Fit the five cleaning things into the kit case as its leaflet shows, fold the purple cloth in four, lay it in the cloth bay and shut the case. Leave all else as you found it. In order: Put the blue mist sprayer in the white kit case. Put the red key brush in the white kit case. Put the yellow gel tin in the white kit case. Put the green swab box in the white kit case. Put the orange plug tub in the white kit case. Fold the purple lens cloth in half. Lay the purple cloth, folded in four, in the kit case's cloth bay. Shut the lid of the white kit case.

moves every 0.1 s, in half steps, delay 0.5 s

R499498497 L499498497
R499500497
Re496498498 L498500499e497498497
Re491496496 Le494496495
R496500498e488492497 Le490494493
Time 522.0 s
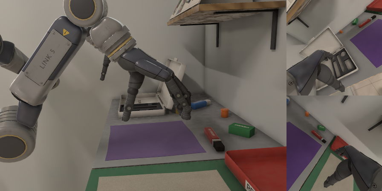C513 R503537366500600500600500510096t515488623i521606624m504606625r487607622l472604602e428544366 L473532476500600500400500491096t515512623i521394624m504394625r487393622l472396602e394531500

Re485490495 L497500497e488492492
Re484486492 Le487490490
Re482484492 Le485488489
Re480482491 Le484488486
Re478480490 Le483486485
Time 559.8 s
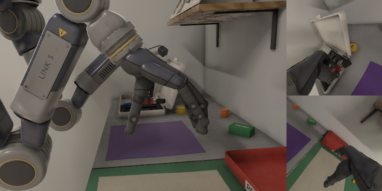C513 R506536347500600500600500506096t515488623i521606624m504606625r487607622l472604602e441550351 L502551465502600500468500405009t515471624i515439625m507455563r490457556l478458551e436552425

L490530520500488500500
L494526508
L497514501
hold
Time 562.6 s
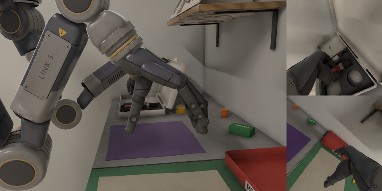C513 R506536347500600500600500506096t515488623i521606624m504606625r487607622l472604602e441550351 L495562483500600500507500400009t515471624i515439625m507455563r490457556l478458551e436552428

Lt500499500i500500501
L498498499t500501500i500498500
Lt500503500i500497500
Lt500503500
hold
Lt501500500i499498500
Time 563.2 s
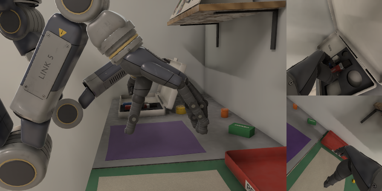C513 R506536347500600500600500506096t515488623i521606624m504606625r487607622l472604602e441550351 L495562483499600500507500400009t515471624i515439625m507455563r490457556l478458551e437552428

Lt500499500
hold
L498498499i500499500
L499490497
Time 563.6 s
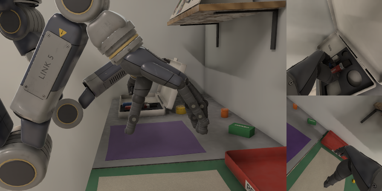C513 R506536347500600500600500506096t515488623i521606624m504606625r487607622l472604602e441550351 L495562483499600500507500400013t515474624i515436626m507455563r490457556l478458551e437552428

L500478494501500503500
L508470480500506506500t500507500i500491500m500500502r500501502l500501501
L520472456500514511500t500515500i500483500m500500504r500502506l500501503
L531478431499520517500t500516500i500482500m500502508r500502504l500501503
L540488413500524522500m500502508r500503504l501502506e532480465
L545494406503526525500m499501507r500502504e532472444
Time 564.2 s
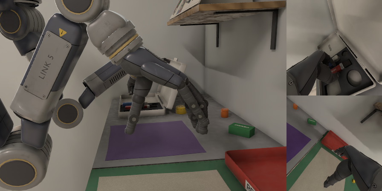C513 R506536347500600500600500506096t515488623i521606624m504606625r487607622l472604602e441550351 L495561483499600500507500400014t515474624i515435626m507455563r490457556l478458551e438552428

L545498402503528525500i500499500l500500503e529466430
L548500410505528526500l500500502e529460430
L551500424505526526500r500500502e534454438
L558500448506526526500e541448452
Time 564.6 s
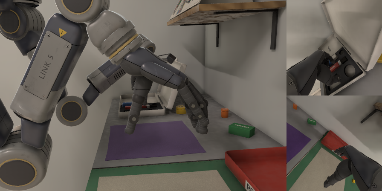C513 R506536347500600500600500506096t515488623i521606624m504606625r487607622l472604602e441550351 L499556474491600501498500400032t515485625i515420626m507456567r490459560l478459554e443549426

L568502472508526527500l501500501e550448478
L571504497511524526500r500499501e557450504
L570506520512524524500
L565510536512524524500
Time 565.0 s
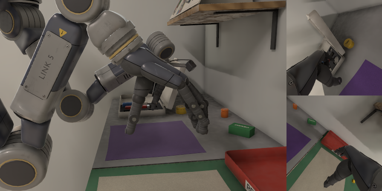C513 R506536347500600500600500506096t515488623i521606624m504606625r487607622l472604602e441550351 L509555455472596507478501402039t515491624i515416626m506457574r490461564l478460558e449542412

L556512547513524525500
L545512553514522523500
L535512556516520519500
L523512549513516516500
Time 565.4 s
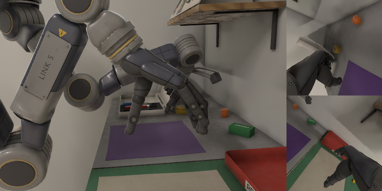C513 R506537347500600500600500506096t515488623i521606624m504606625r487607622l472604602e441550351 L523555448455587520460500408039t515491624i515416626m506457574r490460565l479461559e460531407

L511508535507512509500
L503504523503506503500
L498502510502502501500
hold
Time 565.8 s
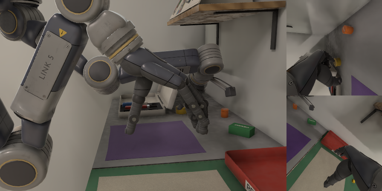C513 R506536347500600500600500506096t515488623i521606624m504606625r487607622l472604602e441550351 L535557457444575537445499417039t515491624i515416626m506457574r490460566l479461560e470521415

hold
L498498499
hold
hold
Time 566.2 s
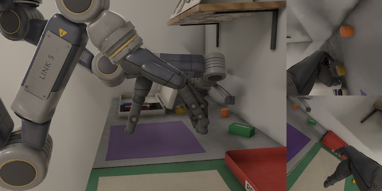C513 R506536347500600500600500506096t515488623i521606624m504606625r487607622l472604602e441550351 L539559466442567546437499422039t515491624i515416626m506457574r490460566l479461560e474518420

hold
L492502503
L485508509
L479514513
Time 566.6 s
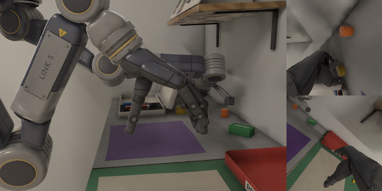C513 R506536347500600500600500506096t515488623i521606624m504606625r487607622l472604602e441550351 L539559466442567547437500422039t515491624i515416626m506457574r490460566l479461560e474518421

L476516516t500496500i500503500
L479514515i500504500
L485510509t500496500i500504500
L492504503t500496500i500504500
L496500500i500505500
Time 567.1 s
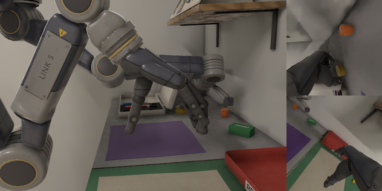C513 R506536347500600500600500506096t515488623i521606624m504606625r487607622l472604602e441550351 L538560467442567547437500422039t515491624i515416626m506457574r490460566l479461560e473520421

Lt500497500i500505500
Lt500496500i500506500
Lt500496500i500506500
Lt500496500i500506500
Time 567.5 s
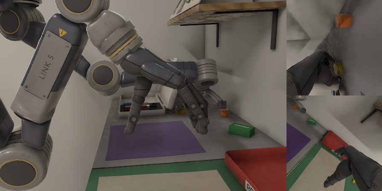C513 R506536347500600500600500506096t515488623i521606624m504606625r487607622l472604602e441550351 L534563470442567547437500422034t515487624i515419626m506457574r490460566l479461560e469525420

Lt500496500i500506500
Li500504499
Lt501491499i501509498m500500498r500500498l500500498
Lt501486497i502514496m500500497r500500497
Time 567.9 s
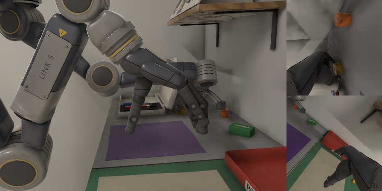C513 R506536347500600500600500506096t515488623i521606624m504606625r487607622l472604602e441550351 L534564470442567547437500422028t515484624i515425626m506457574r490460566l479461560e469526420

Lt501485497l501500497
Lt501484497i502515497m500500497r500500497
Lm500500497r500500497l501499497
Li501515497m500500497
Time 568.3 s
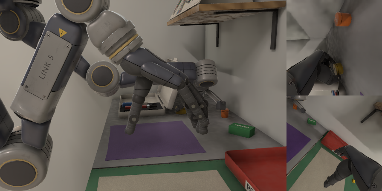C513 R506536347500600500600500506096t515488623i521606624m504606625r487607622l472604602e441550351 L534563470442567547437500422024t515482625i515428626m506457574r490460566l479461560e469526420

L496498498m501500497r500500497l500500498
L498490490500502500500m501500497r500500497l500500498
L498480478500506500500
L499476456500512500500m500500497r500499498l500499498
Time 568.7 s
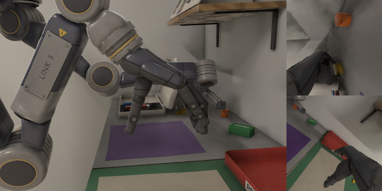C513 R506536347500600500600500506096t515488623i521606624m504606625r487607622l472604602e441550351 L534563470442567547437500422023t515481624i516429625m506457570r490460562l479461557e469526420

L497476438500520500500
L488476434500528500500e455534458
L474480444500534500500m500499499r499499499l500499499e438548461
L463484459500536500500
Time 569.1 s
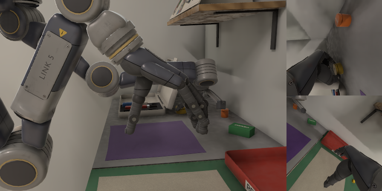C513 R506536347500600500600500506096t515488623i521606624m504606625r487607622l472604602e441550351 L534562469442567547436500423023t515481625i515429625m507457566r490460559l479460554e469526420

L458488472500536500500
L454490481500536500500m500499499r500499499
L453490489500536500500
L452490495500536500500
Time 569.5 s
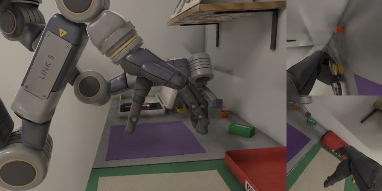C513 R506537347500600500600500506096t515488623i521606624m504606625r487607622l472604602e441550351 L533557456452567556424500435023t515481625i515429625m507457564r490459558l479459552e462531413

L452492500500536500500
L456494508500536500500
L460494514500536500500
L463496522500536500500
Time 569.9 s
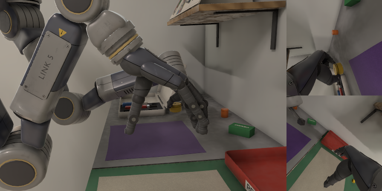C513 R506536347500600500600500506096t515488623i521606624m504606625r487607622l472604602e441550351 L525555451469567568409500459023t515481625i515429625m507455563r490458556l478458552e446543410

L465496527500536500500
L469496533500534500500
L473498539500536500500
L476500547500536500500
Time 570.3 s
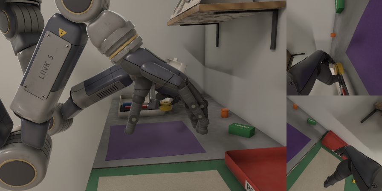C513 R506536347500600500600500506096t515488623i521606624m504606625r487607622l472604602e441550351 L516554452489567574401500485023t515481625i515429625m507455562r490458556l478458551e430553417

L479502550500536500500
L484508550500534500500
L486516544500530500500
L490520528500520500500
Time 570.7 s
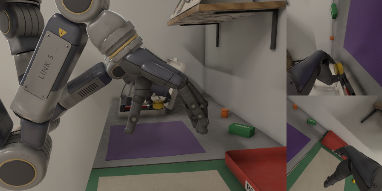C513 R506536347500600500600500506096t515488623i521606624m504606625r487607622l472604602e441550351 L510553458509567574401500513023t515481625i515429625m507455562r490458556l478458551e416557427

L495522513500510500500
L498514504
hold
hold
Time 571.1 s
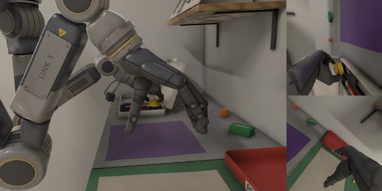C513 R506536347500600500600500506096t515488623i521606624m504606625r487607622l472604602e441550351 L507555469528567569407500538023t515481625i515429625m507455562r490458556l478458551e406557432

hold
hold
hold
hold
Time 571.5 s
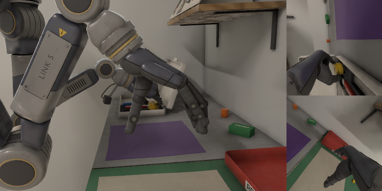C513 R506536347500600500600500506096t515488623i521606624m504606625r487607622l472604602e441550351 L507558471533567567410499544023t515481625i515429625m507455562r490458556l478458551e402557433

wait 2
L497500497
hold
L497500497
L497502497
L499506497
L498508499
L498508499
L498508499
